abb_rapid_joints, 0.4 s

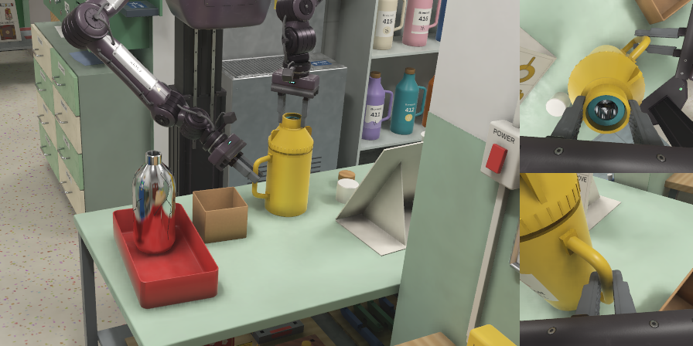R joints 60 48 -119 98 20 -13 68, 498 -79 113, 61 58 -54, 69 -73 0, 13. L joints 106 9 -120 88 -63 17 121, 491 19 253, 0 0 -100, -74 -67 0, 50. Torso joints 859. Base. Camera 1995 -845 924, -80 42 -43, 44 90 5
T_ROB_R: MoveAbsJ [60.2,48.3,-118.8,98.4,19.9,-13.5,67.8], vmax, fine, tool0;
T_ROB_R: g_MoveTo 13.3;
T_ROB_L: MoveAbsJ [106.5,8.8,-120.4,88.1,-62.6,16.9,121.0], vmax, fine, tool0;
T_ROB_L: g_MoveTo 49.6;
Set_torso [859.0];
Set_base [0.0,0.0,0.0];

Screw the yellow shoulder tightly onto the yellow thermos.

T_ROB_R: MoveAbsJ [60.0,48.2,-118.8,98.0,20.2,-13.4,67.5], vmax, fine, tool0;
T_ROB_R: g_MoveTo 0.5;
T_ROB_L: MoveAbsJ [111.5,5.4,-128.1,89.6,-54.1,21.4,79.1], vmax, fine, tool0;
T_ROB_L: g_MoveTo 35.6;
Set_torso [860.1];
Set_base [-0.1,0.1,0.0];
